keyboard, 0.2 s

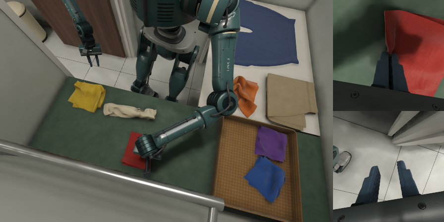R -407 794 602, -9 95 -30, -95 -17 -27, 29. L -42 716 64, 0 100 -3, -97 1 23, 3. Base. Camera 1530, 4 93 36, 100 -5 0

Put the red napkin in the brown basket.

L> d29 r1 s10 x3
